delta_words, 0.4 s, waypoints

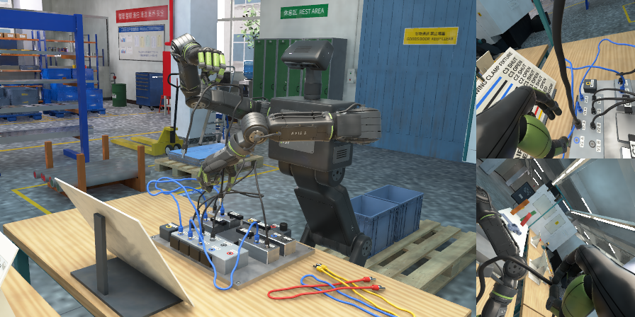R -57 71 1180, 18 79 -58, 54 -58 -61, 0, tips 17 34 107, 19 49 108, 6 45 63, -10 43 56, -22 42 51. L -44 357 1173, 4 96 26, 98 1 -19, 35, tips 15 -22 124, 23 -72 125, 7 -72 125, -10 -40 66, -22 -39 60. Base. Camera 612, 1 23 97, 100 -3 0

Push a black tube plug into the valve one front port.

R right 1 near 1t501506496i502494496m500500500r500500500l501499500 L right 0 open 1t500501501i500500500m500500500r500500500l501500499 B500500500
